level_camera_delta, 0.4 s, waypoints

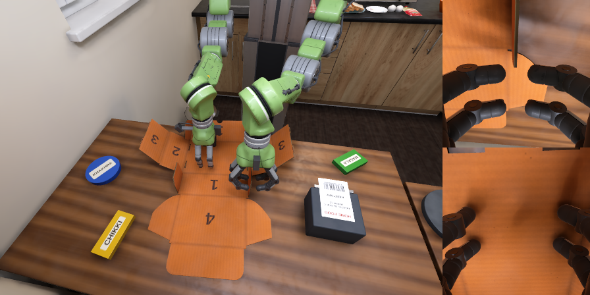R -72 579 463, 0 100 0, 8 0 100, 77, tips 19 -46 147, 18 47 146, -18 47 146, -18 -47 146. L 65 519 299, -2 98 -21, 100 0 -8, 18, tips 19 17 130, 18 -17 130, -18 -17 130, -18 17 130. Base. Camera 597, -3 76 65, 100 4 0

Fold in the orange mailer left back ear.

R499521502500500500485t500500500i500484501m500491501r500504501 L499507496500500500499t500500500i500500500m500500500r500500500 B500500500
